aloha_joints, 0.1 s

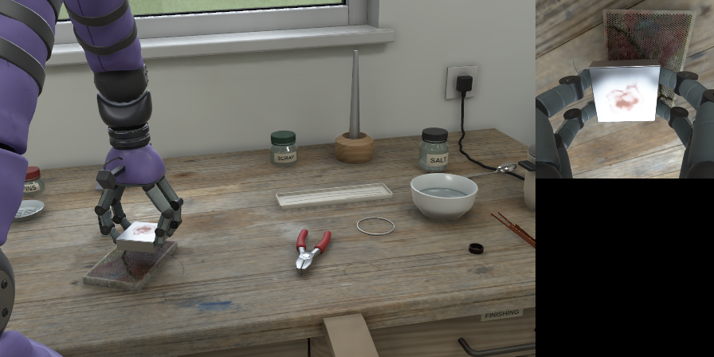R joints -33 33 13 108 -11 40 -70, 404 316 62, 0 -1 -100, -54 84 0, 57, tips 18 -36 146, 18 37 146, -18 37 146, -18 -36 146. Torso joints 505. Camera 12 -421 474, 62 69 -38, 73 -68 -4
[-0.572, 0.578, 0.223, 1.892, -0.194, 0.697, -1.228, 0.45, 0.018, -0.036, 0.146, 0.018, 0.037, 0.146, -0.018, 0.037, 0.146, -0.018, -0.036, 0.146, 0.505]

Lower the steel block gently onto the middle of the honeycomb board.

[-0.616, 0.603, 0.224, 1.901, -0.201, 0.659, -1.184, 0.33, 0.018, -0.001, 0.133, 0.018, -0.015, 0.122, -0.018, -0.015, 0.123, -0.018, 0.015, 0.122, 0.505]
